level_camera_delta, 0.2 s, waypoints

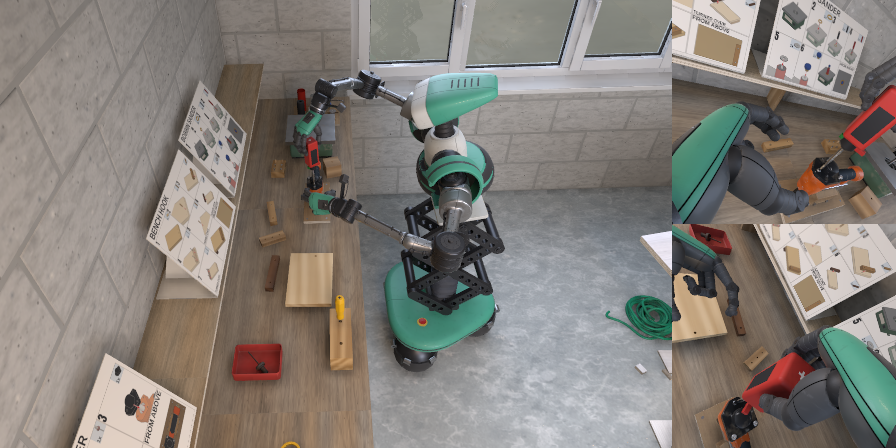R -120 1106 1574, 4 100 0, -76 3 -65, 35, tips 23 23 124, 21 74 126, 2 72 126, -13 67 122, -28 68 109. L -87 1184 1422, 0 42 91, 100 0 0, 70, tips 15 -4 124, 24 -89 125, 7 -89 125, -10 -40 66, -21 -39 60. Base. Camera 2256, -2 69 73, 100 3 0

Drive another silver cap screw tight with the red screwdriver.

R492469523499535501485t497538484i499474492m502488496r501495499l500500500 L503499500500500500501t500500500i500501499m500500500r500500500l500500500 B500500500
